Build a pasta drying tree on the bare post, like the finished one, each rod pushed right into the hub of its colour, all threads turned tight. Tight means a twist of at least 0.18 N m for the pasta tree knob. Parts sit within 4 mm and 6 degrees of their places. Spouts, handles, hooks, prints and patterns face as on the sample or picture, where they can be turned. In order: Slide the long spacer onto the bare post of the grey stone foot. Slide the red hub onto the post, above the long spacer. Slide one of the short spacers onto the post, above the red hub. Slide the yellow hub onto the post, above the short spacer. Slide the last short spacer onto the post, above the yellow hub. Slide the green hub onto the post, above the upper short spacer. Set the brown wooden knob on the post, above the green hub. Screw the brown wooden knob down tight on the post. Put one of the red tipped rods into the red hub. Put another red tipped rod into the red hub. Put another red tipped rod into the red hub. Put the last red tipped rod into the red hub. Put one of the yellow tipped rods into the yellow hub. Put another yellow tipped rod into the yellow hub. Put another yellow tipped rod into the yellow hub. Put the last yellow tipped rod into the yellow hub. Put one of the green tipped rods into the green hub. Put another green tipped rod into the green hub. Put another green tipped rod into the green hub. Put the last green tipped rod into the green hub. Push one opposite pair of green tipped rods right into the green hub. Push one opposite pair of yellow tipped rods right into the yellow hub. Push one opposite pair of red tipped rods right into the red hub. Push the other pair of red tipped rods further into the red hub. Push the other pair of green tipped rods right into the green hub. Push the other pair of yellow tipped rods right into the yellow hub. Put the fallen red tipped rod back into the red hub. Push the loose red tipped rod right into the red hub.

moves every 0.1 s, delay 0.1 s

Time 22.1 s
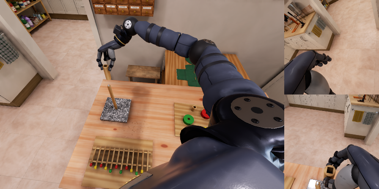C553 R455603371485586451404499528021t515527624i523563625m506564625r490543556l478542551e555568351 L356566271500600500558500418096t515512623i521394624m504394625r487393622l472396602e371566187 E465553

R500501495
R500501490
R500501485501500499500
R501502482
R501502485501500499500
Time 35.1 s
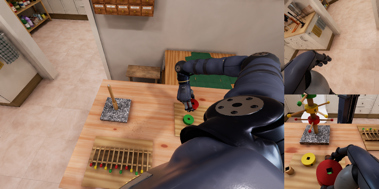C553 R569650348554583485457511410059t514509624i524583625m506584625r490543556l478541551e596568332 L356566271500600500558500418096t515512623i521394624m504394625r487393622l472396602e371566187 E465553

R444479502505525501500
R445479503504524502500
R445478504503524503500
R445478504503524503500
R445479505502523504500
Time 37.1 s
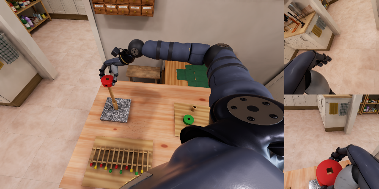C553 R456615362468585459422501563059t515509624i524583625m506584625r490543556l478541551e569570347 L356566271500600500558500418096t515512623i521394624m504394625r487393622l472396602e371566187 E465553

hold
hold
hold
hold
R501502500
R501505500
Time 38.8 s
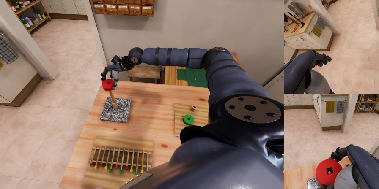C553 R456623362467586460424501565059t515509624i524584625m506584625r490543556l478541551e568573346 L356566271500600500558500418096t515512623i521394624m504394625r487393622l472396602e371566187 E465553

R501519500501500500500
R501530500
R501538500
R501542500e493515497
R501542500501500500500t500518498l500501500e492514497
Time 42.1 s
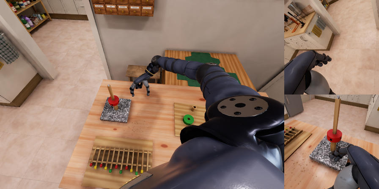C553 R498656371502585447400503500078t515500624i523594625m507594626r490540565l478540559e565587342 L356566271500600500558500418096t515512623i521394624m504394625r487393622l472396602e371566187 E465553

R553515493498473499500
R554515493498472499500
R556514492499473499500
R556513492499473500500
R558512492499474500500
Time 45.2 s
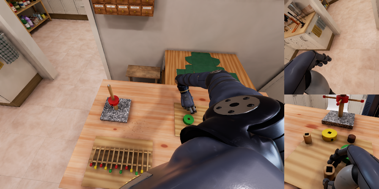C553 R588684361554584494488500401036t515522624i524574625m507574625r490540566l479539560e575591336 L356566271500600500558500418096t515512623i521394624m504394625r487393622l472396602e371566187 E465553

Ri500495500
Rt500505500i500494500m500495500
Rt500505500i500494500m500495500
Rt500505500i500495500m500495500
Ri500494500m500495500
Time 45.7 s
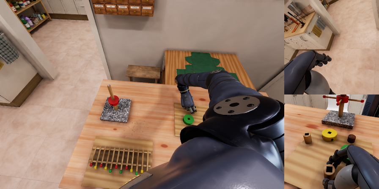C553 R588684361554584494488500401028t515525624i524568626m506568625r490540566l479539560e575591336 L356566271500600500558500418096t515512623i521394624m504394625r487393622l472396602e371566187 E465553

Rt499500500i500494500m500494500
Rt500505499i499497499m500498499
Rt501512497i499496498m500496498r500500498l500500498
Rt502520494i499494497m499495496r500500497l501500497
Ri499493498m499493497r500500497
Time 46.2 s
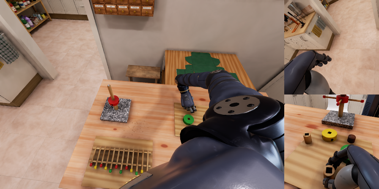C553 R588683361554584494488500401022t515527625i524564625m507564625r490540566l479539559e575591336 L356566271500600500558500418096t515512623i521394624m504394625r487393622l472396602e371566187 E465553

Rt501518495i499491498m499492497r500500497l501501497
Rm500491497r500500497
Ri498490497r500500497l500500498
Rr500500497l500500498
hold
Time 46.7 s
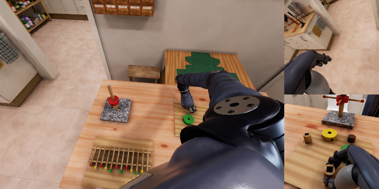C553 R588684361554584494488500401020t515529624i524564626m506565625r490540561l479540555e575591336 L356566271500600500558500418096t515512623i521394624m504394625r487393622l472396602e371566187 E465553

R500496500r500501497l500501498
R500491500
R501486500
R500484500r499501499l500501498
R500487500
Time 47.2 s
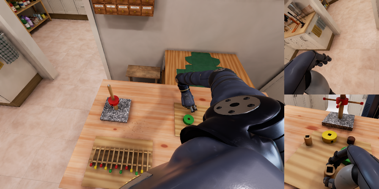C553 R588680360554584494488500401021t515528624i524564625m506564625r490541557l479541552e578588336 L356566271500600500558500418096t515512623i521394624m504394625r487393622l472396602e371566187 E465553

R500492500
Rr500501499
R500499500
hold
hold
R490493499499501500500e499494503
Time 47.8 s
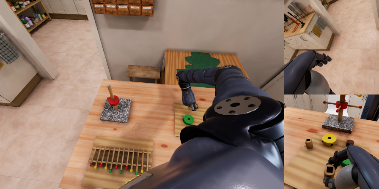C553 R588676361554584494488500401021t515528624i524564625m506564625r490542556l478541551e581585336 L356566271500600500558500418096t515512623i521394624m504394625r487393622l472396602e371566187 E465553

R478485498500503500500
R464477498501511501500
R454473498501520502500
R449472499501524504500
R449472499502524506500
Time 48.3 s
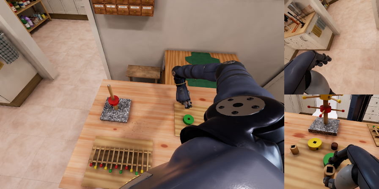C553 R576668360552585488476501403021t515528624i524564625m506564625r490542556l478541551e581581338 L356566271500600500558500418096t515512623i521394624m504394625r487393622l472396602e371566187 E465553

R450472499502524507500
R450472500501524508500
R449472500501523507500e504490501
R449473500500523506500e503489502
R449473501499523506500e502494501
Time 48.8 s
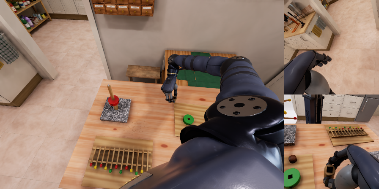C553 R544652359531590470433498426021t515528624i524564625m506564625r490542556l478541551e584576338 L356566271500600500558500418096t515512623i521394624m504394625r487393622l472396602e371566187 E465553

R449473502498523504500e500498501
R448474501497523502500e498498502
R448475501497523501500
R448475502497523499500
R447474502496523498500
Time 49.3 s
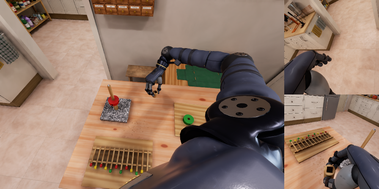C553 R515637359510590458408492461021t515528624i524564625m506564625r490542556l478541551e584574339 L356566271500600500558500418096t515512623i521394624m504394625r487393622l472396602e371566187 E465553

R447475502496523497500
R448475503496523496500
R448476503497523496500e485495509
R447477502498522497500e483492510
R446477502498522497500
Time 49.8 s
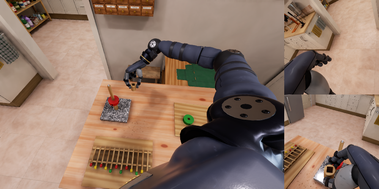C553 R486623361496587451400497503020t515528624i524564625m506564625r490542556l478541551e577573343 L356566271500600500558500418096t515512623i521394624m504394625r487393622l472396602e371566187 E465553

R447480503499521498500
R453486503500516499500
R462492502500510500500
R476499502
R489504501
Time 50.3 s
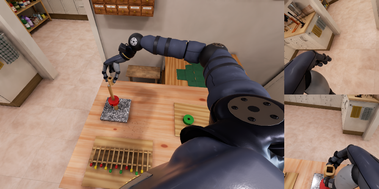C553 R459614362483586452406501535020t515528624i524564625m506564625r490542556l478541551e564571349 L356566271500600500558500418096t515512623i521394624m504394625r487393622l472396602e371566187 E465553

R497504500
hold
hold
hold
R500502500
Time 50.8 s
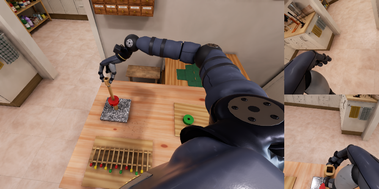C553 R455615362482586453406500535020t515528624i524564625m506564625r490542556l478541551e561571349 L356566271500600500558500418096t515512623i521394624m504394625r487393622l472396602e371566187 E465553

R501504501
R501506501
R501508500
R501508499
R501507500
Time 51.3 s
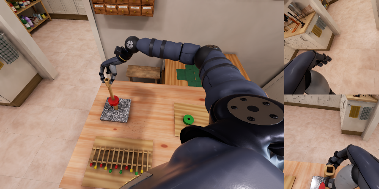C553 R456618363482586453406500535020t515528624i524564625m506564625r490542556l478541551e561573349 L356566271500600500558500418096t515512623i521394624m504394625r487393622l472396602e371566187 E465553

R500506500
R500504500
hold
hold
hold
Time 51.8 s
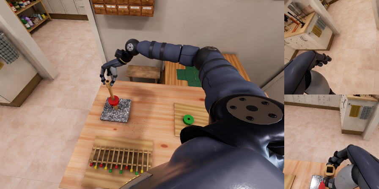C553 R456621363482586453406500535020t515528624i524564625m506564625r490542556l478541551e561574348 L356566271500600500558500418096t515512623i521394624m504394625r487393622l472396602e371566187 E465553

R500510500
R500520500
R500532500m500493498r500501500e495511498
R500539500501499500500e494514497
R501542500e493518495
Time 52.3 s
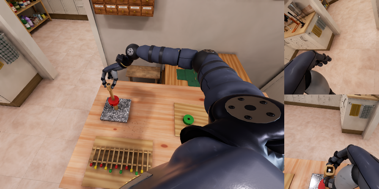C553 R456629363482586453406500535021t515528624i524564625m506564625r490542556l478541551e560577348 L356566271500600500558500418096t515512623i521394624m504394625r487393622l472396602e371566187 E465553

R501540500e493518494
R500533500
R500525500
R500516501
R501511501
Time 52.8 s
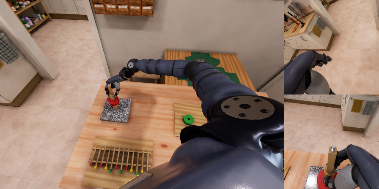C553 R456648362483587453406500534021t515528624i524564625m506565626r490543556l478541551e556586345 L356566271500600500558500418096t515512623i521394624m504394625r487393622l472396602e371566187 E465553

R500506500
R500504500
hold
hold
R501500501t500513497i499493498m500494498
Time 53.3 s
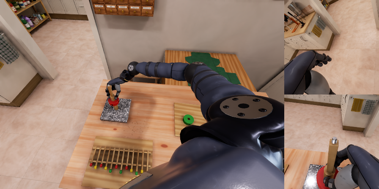C553 R456652363483587453406500534021t515528624i524564625m507565626r490543556l478541551e555588344 L356566271500600500558500418096t515512623i521394624m504394625r487393622l472396602e371566187 E465553

R501499501t500504499i500498499m500498499
Rt500499500i500501500m500501500
R501498502t500498500i500502500m500502500
R502496504t500497500i500503500m500503500
R503493506t500496500i500504500m500504500
R507488511t500489500i500512500m500511500r500499502l500500503
R514482516t500482500i499520499m500518500r500498506l500499503
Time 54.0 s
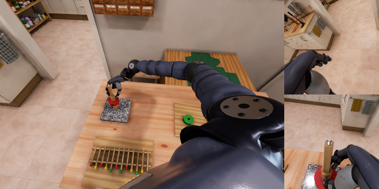C553 R457649365483587453406500534030t515524624i524569626m507569626r490543556l478541551e555587345 L356566271500600500558500418096t515512623i521394624m504394625r487393622l472396602e371566187 E465553

R529481517500495500500t500478500i499523500m500522500r500499504l501498506
R543486513500490501500i500515500l500499503
R552497502500488501500i500506500r500500502e530492495
R556506491501488502500l500500502
R555512484501490502500r500500502
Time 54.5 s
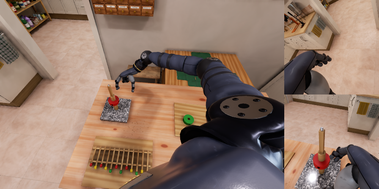C553 R478643370489587452402499521077t515500625i524593626m507593626r490541562l478540556e565582344 L356566271500600500558500418096t515512623i521394624m504394625r487393622l472396602e371566187 E465553

R553515481502491502500r500500502
R553516478502492502500r500500502l500500502
R553516477501492502500r500500502
R552515477501491502500l501500501e529489485
R551515476502490501500r500499501l501499501e525485488
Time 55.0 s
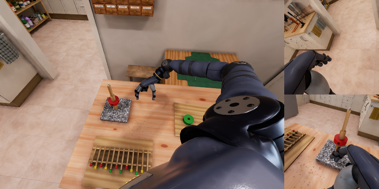C553 R508652358493588454400494504078t515500625i524593626m507593626r490541565l478540559e586580335 L356566271500600500558500418096t515512623i521394624m504394625r487393622l472396602e371566187 E465553

R551515476501488500500r500499501
R551515476501486499500
R551514476501484499500
R551513476500482498500
R551513476499480497500
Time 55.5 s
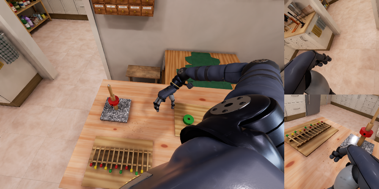C553 R536660345505589456403494478078t515500625i524593626m507593626r490540566l479539560e598573328 L356566271500600500558500418096t515512623i521394624m504394625r487393622l472396602e371566187 E465553

R551513476499478496500
R551512476498477496500
R551511476498476496500
R552512476498475496500
R552512476498475496500
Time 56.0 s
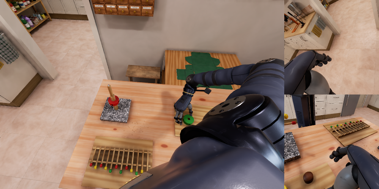C553 R563666333526588460418499443078t515500625i524593626m507593626r490540566l479539560e601570325 L356566271500600500558500418096t515512623i521394624m504394625r487393622l472396602e371566187 E465553

R552512477498476496500
R550513478498477496500
R543515482499480498500
R534516486499484499500
R520513492500490499500
